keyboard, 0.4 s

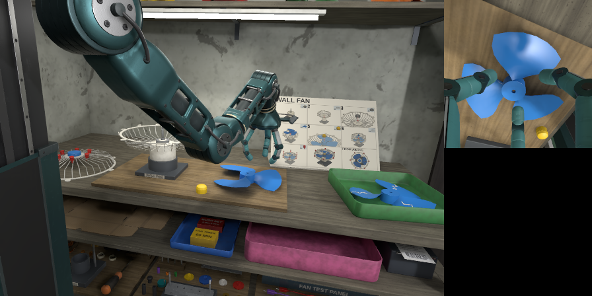R 143 268 882, 0 100 0, -36 0 -93, 63, tips 0 -40 153, 35 20 152, -34 20 153. Base. Camera 370, 1 27 96, 100 -5 0

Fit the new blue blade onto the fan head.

B -31 0 0.7
